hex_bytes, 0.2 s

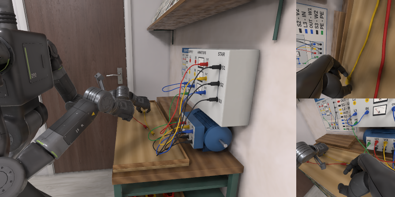R -119 280 741, -27 67 69, 93 0 36, 15, tips 15 26 124, 15 67 126, 6 44 74, -10 40 66, -21 39 60. L -29 393 1072, 3 74 67, -100 6 -2, 11, tips 12 -28 124, 15 -65 126, 6 -43 74, -10 -40 66, -21 -39 59. Base. Camera 418, 0 28 96, 100 1 0

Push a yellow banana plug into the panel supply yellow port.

800800800800800800D99800800800800800800800800800800800800800800800800800800800800800FA38007B27FC81284C800800800800800800800800800800800800800
